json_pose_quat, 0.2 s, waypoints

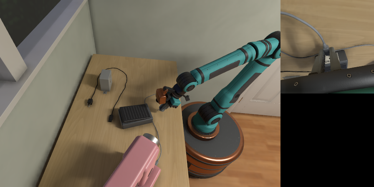R 467 157 52, 44 13 -89, -30 96 0, 13. Base. Camera 624 782 879, -2 -66 -75, -100 -4 6
{"arm": {"position": [0.467, 0.157, 0.052], "rotation": [0.232, -0.146, 0.961, 0.033], "gripper": 0.013}, "base": [0.000, 0.000, 0.000]}

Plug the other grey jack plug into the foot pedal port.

{"arm": {"position": [0.478, 0.158, 0.045], "rotation": [0.239, -0.153, 0.958, 0.041], "gripper": 0.000}}
